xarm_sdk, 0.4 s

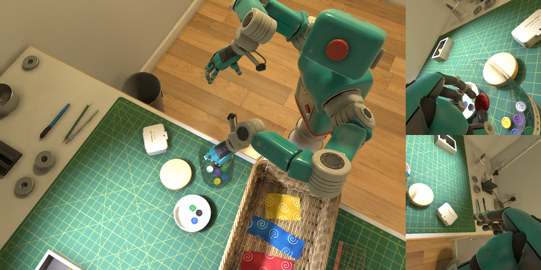R 334 -23 328, 0 0 -100, 100 0 0, 63, tips 10 -8 81, 14 69 82, 3 70 83, -8 70 80, -19 69 68. L 394 109 149, 2 -14 -99, -98 -18 0, 9, tips 11 -18 72, 12 -44 73, 4 -29 45, -7 -27 39, -15 -27 36. Camera 476 458 1060, -6 -42 -91, -97 25 -5
right.set_servo_cartesian([334.0, -22.6, 328.1, -179.9, 0.1, 90.0])
right.set_gripper_position(850)
right.move_thumb(9.8, -7.6, 81.3)
right.move_index(13.9, 69.4, 82.1)
right.move_middle(2.6, 69.8, 82.7)
right.move_ring(-8.3, 70.1, 80.3)
right.move_little(-18.6, 68.6, 67.6)
left.set_servo_cartesian([393.9, 108.7, 148.7, 179.7, -8.2, -79.5])
left.set_gripper_position(121)
left.move_thumb(11.5, -17.6, 72.1)
left.move_index(11.7, -44.1, 72.9)
left.move_middle(3.8, -28.9, 44.6)
left.move_ring(-6.5, -27.3, 39.4)
left.move_little(-14.5, -26.6, 35.7)

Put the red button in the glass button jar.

right.set_servo_cartesian([334.0, -22.5, 328.1, -179.9, 0.1, 90.0])
left.set_servo_cartesian([393.9, 108.7, 148.8, 179.7, -8.2, -79.5])
left.set_gripper_position(143)
left.move_thumb(11.5, -15.6, 72.1)
left.move_index(11.7, -46.1, 72.9)
left.move_middle(3.8, -28.9, 44.2)
left.move_little(-14.4, -26.5, 35.8)
